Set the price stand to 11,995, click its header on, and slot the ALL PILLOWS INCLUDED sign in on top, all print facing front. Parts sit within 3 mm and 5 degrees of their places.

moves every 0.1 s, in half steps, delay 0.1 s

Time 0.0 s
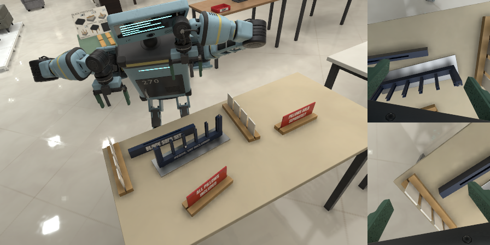C542 R407644448501600500600499503110e334603470 L489629467499600500600501503110e563595479

hold
R500494500e500512492 L500494500e498504493
R500480500e506528481 L499480502e495506482
R500462500498500499500e509526476 L499464502498500499500e492500479
R500450500e515516477 L500450500e489488482
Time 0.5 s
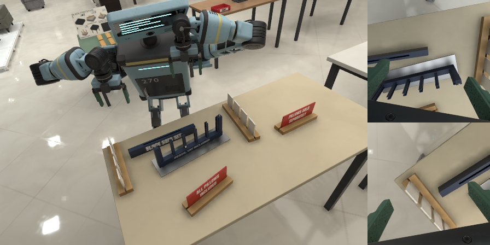C542 R407640448501600500600499503110e334606468 L489625467499600499600501503110e562595478

R499450502e516504482 L499450502e489482486
R499460502e514494489 L499460502500500500500e493478494
R500464500e512490495 L500466500e496476499
R502466501e512490495 L500464500e496476499
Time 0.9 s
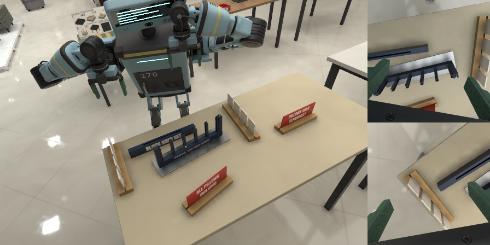C542 R407630449501600499600499503110e337607464 L489615468499600498600501503110e560591475

R500466500e513488500 L500466500e494478498
R500472500e510488503 L501470498e496480499
R501482498e506484508 L501482498e498486501
R501500498502500501500 L499498496502500501500e497506495
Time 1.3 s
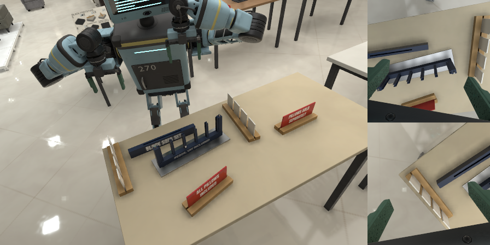C542 R407623448501600499600499503110e339604464 L489608468499600499600501503110e559586475

R501506498
hold
hold
hold
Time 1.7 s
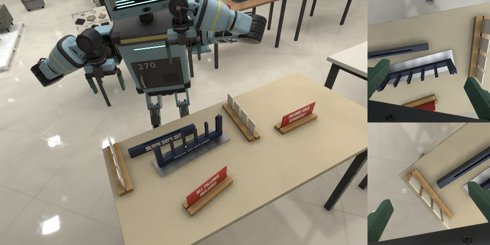C542 R407624448501600500600499503110e340604465 L489608467499600500600501503110e559587474

B500500502
B500501512
B499502529
B499503546
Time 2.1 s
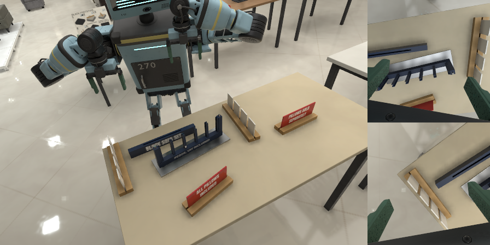C542 R409624447501600500600499505110e341604463 L491608468499600499600501505110e560587476

B499504556
B498504557
B498503550
B499502536
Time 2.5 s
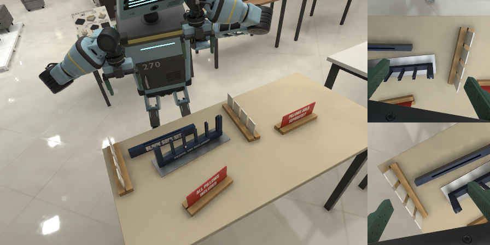C542 R430623443501600500597499523110e361604445 L507608478499600499597501523110e574587500

B500501518
hold
hold
hold
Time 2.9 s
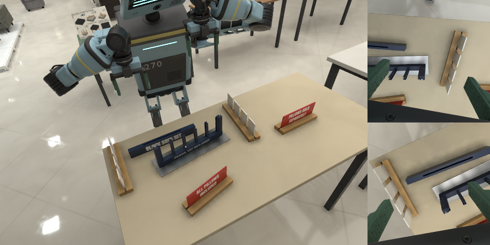C542 R434624442501600500596499526110e365604443 L510608480499600499596501526110e575587504

hold
hold
hold
L500500500
hold
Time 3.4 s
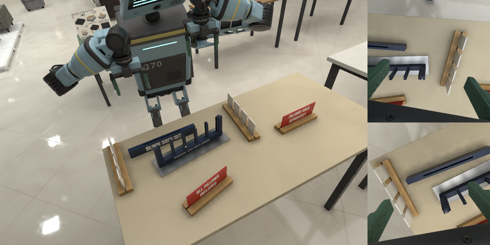C542 R434623442501600500597499526110e364604443 L509608480499600499596501526110e575587504

hold
L516510496500506500500e513504514
L536524490500512500500e527504534
L562542485500522500500e542504559
L584554482500530500500e554506579
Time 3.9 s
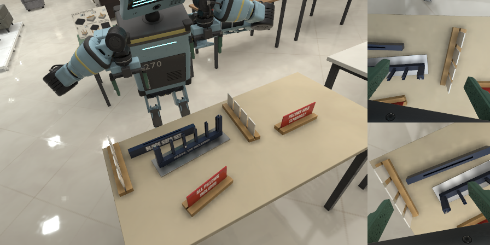C542 R434623442501600500597499526110e364603443 L515612479499600499598501520110e578588507

L597562484502534501500e552520583
L600566491500536500500e546540580
L597570500500538500500
L596570509500538500500
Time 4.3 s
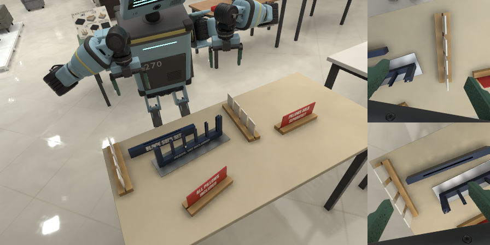C542 R434623443501600500597499526110e364604443 L536626476499600500600501494110e589593524

L593572519500538500500
L590572529499540497500
L584574534499538497500
L571572534500532500500
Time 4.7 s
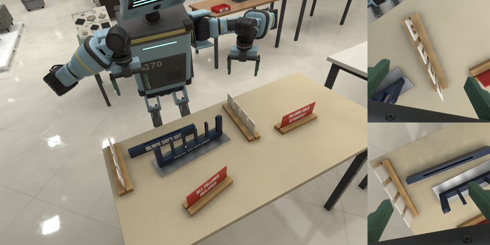C542 R434623443501600500597499526110e364604443 L556642481500600500594500465110e595604542

L544562523500520500500
L519546511
L505526503501502498500
L500508500
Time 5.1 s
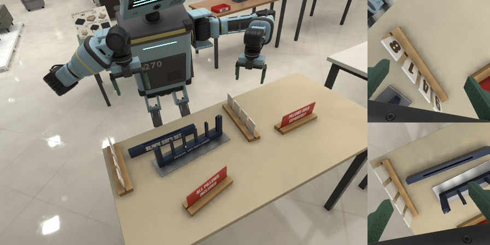C542 R434623443501600500597499526110e364604443 L565655485500600500589500454110e597609554

hold
hold
R493502492500512500500e488490505 L498504480498490499460
R485506478500526500500e474478513 L495510453498478499460e499496453
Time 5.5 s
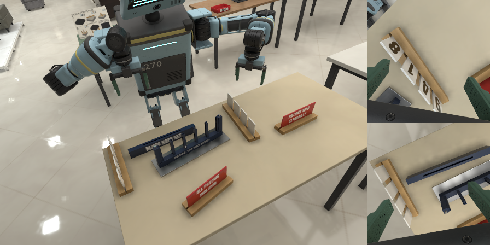C542 R434623442501600500597499525110e364604443 L565655485500600500589500454109e597609554

R474510462500546500500e460464521 L491518419499462502460e494496423
R465510448500564500500e455454527 L487524391499448502460e485500397
R460514440500572500500e456458528 L485530381500442500461e477506388
R460512440498574499500e466476522 L486530376498440499500e469508390
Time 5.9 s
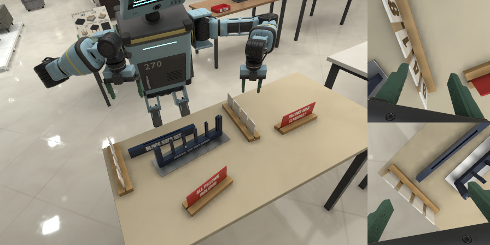C542 R426626431500600500598500479110e354594448 L562660462499600500600501490044e594609532

R459514442500574500500e476498514 L487536382498442499500e463512396
R460514440500574500500 L488538392498446499500e459514407
R459512439497574501500 L492542426498464499500
R459510442497574501500 L496540463496484500500
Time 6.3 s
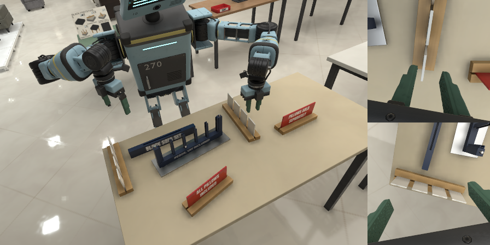C542 R419629420500600500576500435110e351594450 L560667441500600500597500525034e587611516

R459514442500574500500 L501528491497494501500
R461512443500574500500
R460514440499576502500 L500500500
R460516440499574502500
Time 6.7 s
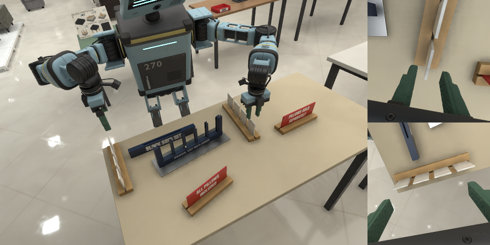C542 R410631407500600500528500404110e349596451 L560671439499600499595501530034e585613512

R460514440499574502500
R460512440497574501500e506498497
R462512441498574499500e509496496
R460512440498574499500 L500500500
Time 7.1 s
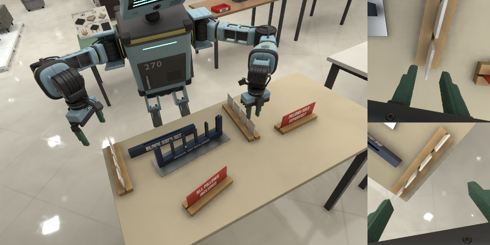C542 R400635392500600500464500407110e351596450 L560671439499600499596501530034e585613512

R460514440499574502500
R460516440499574502500
R461520443499572502500
R464526447499566502500
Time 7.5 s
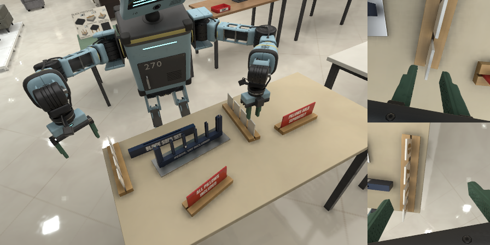C542 R392637381500600501424501435110e355597447 L560672439499600499596501530034e585613512

R477534464497544501500
R489536482498520499500
R496524495500506500500
hold
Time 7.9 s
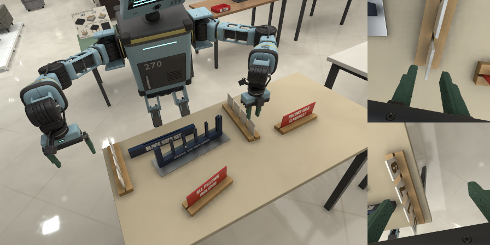C542 R387645374500600501409501459110e360600445 L560672439499600499596501530034e585613512

hold
hold
R501508519500500500460 L500518500
R501518542500500500460 L500536500501500498500
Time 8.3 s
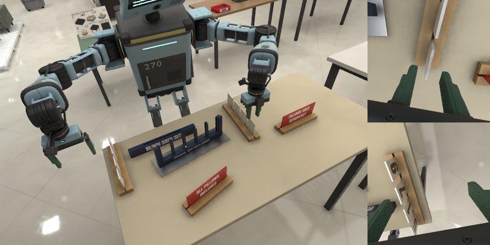C542 R388645374500600500409500459110e360600445 L560672438499600498596501530034e585613512

R502528565498500499460 L501550503
R502534584498500499460 L501552503
R503540599500500500460e423514550 L499550502
R506544610500500500470e428512553 L500538500500500500466
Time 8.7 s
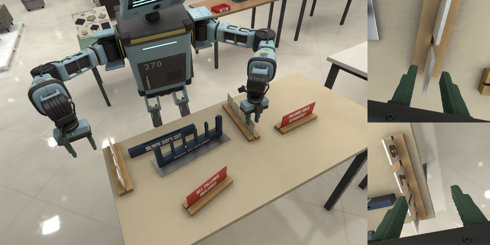C542 R388652390500600499409500459057e346603452 L560683439500600499596500530034e584618512

R505548616 L500524500
R504548618
R505552616
R506554610
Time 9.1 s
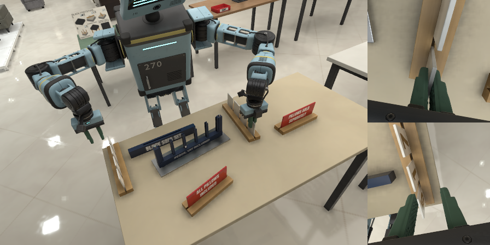C542 R389662415500600499409499459034e331607464 L560687439500600499596500530005e584620511

R503554583
R501550542
R501536514
hold
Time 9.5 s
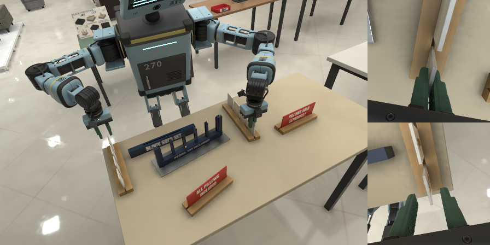C542 R390673430500600499409499459034e325611471 L560687439500600499596500530004e584620511

L500490500
L500474500
R500500500 L500452500e503474502
L500430500e505464503
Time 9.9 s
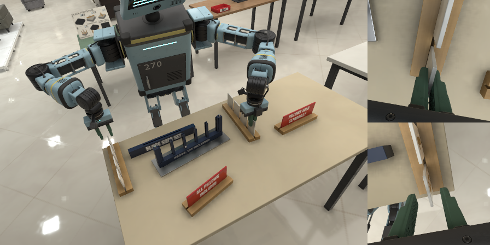C542 R390674430500600499409500459034e325611471 L560683439500600499595500530004e584619512

L500410500
L500402500
L481402496500512500500
L450416494503530499500
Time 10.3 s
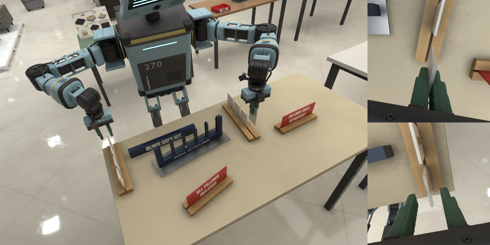C542 R390674430500600499409500459034e325611471 L558661439500600499597500526004e585610512

L417436487505550499500e469468454
L394460483507566500500e454474439
L383476483507574500500e446482434
L381480482507576500500e438486432
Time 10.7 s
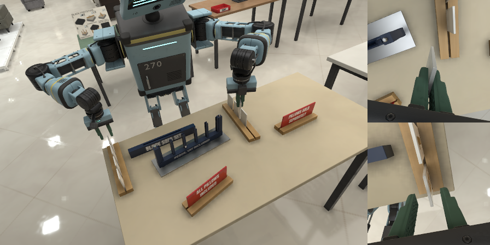C542 R390674430500600499409500459034e325611471 L540651436501600503599499487004e579605503

L381480482505576499500e430488432
L383480483505574496500e424486436
L384484482505574496500e416488438
L386492481505574496500e411492442
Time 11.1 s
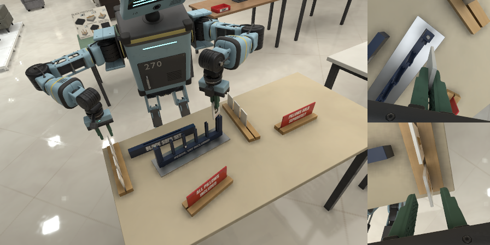C542 R390674430500600500409500459034e325611471 L511647432507600506571499430004e559601485

L416506486502554497500e434496462
L457528494501528498500
L488530497499510502500
hold
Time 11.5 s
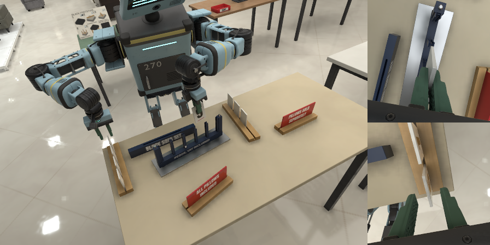C542 R390674430500600499409500459034e325611471 L499650430510599505550499413004e550601480

L502502501
hold
hold
L500506500
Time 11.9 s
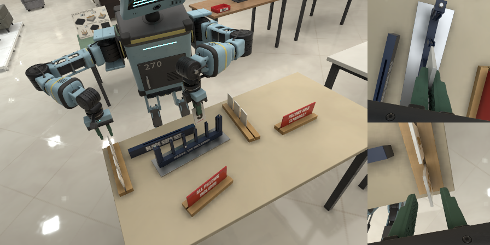C542 R390674430500600499409500459034e325611471 L499651430509599504550499413004e550603480

L500514500502498501500
L500518500
L501516498
L498516499
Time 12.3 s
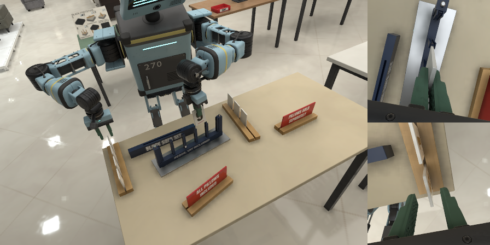C542 R390674430500600500409500459034e325611471 L499654430509599505550500414004e550604480

L495518497
L497522498497500505500
L503526502492500514500
L506534506491500516500
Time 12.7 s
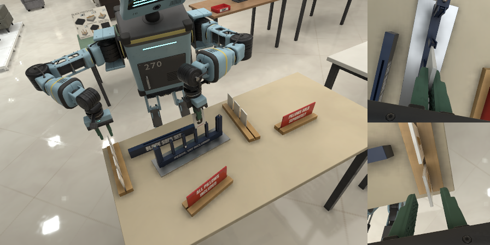C542 R390674430500600500409500459034e325611471 L499658429506600503550500414004e550607480

L504546505494502510500
L501558503
L499564502501500503500e502528504
L499560502
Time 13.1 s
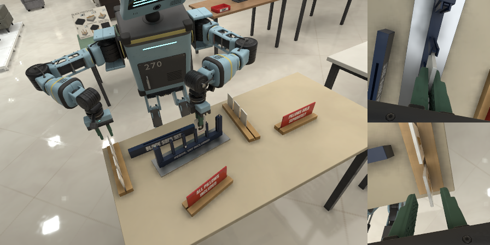C542 R390674430500600500409500459034e325611471 L500671430500600499550499413004e556615483

L499548502
L499538502
L499522502
L499512502
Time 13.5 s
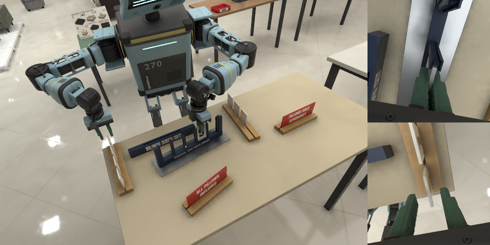C542 R390674430500600500409500459034e325611471 L500679430499600499550500413004e556618483

hold
hold
L499504502500500500524
hold
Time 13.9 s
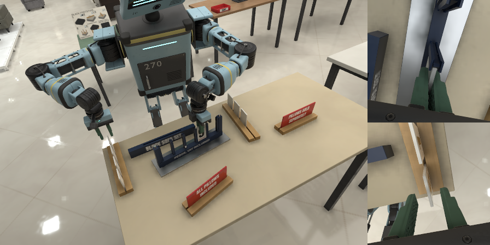C542 R390674430500600500409500459034e325611471 L500679430500600499550500413005e556619483

hold
hold
hold
R500508500 L500488500
R500524500 L501468498
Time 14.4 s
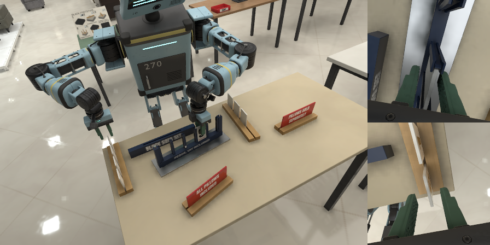C542 R390674430500600499409500459034e325611471 L499680430499600499550500413028e556619483

R501540503501500498500 L501442498
R501550503 L502418501
R501548503 L523414513501500498500e522450510
R501536503500500500466e503504495 L554428531
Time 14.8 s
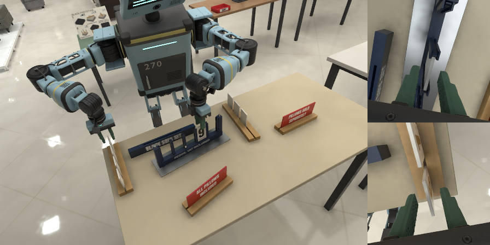C542 R390682430500600500409500459034e325613471 L500668430499600499550499413028e556614483

R502520501 L582452545
L600472555
L606488561
L606492561e576496585
